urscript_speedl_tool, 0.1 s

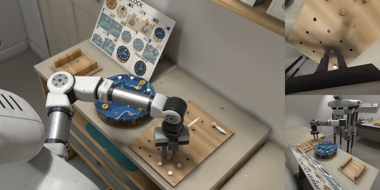R 110 987 684, 0 100 1, 100 0 10, 25. Base. Camera 1020, 1 72 70, 100 -2 0

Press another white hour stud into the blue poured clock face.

speedl(in_tool([0.005, 0.001, 0.053, 0.01, -0.07, 0.00]), a=5)
rq_move(197)
set_base([0.000, 0.000, 0.00])
